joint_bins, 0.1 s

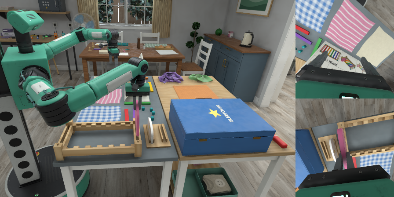R joints 134 79 -120 100 -81 102 -49, 493 -540 219, -1 -1 -100, -93 37 0, 12. L joints 108 23 -90 92 -73 97 -110, 576 48 253, 0 0 -100, 0 100 0, 110. Torso joints 518. Base. Camera 150 -1256 688, 43 77 -47, 88 -47 4

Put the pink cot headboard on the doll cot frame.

128 128 128 129 128 128 128 0 128 128 128 128 128 128 128 255 128 128 128 128
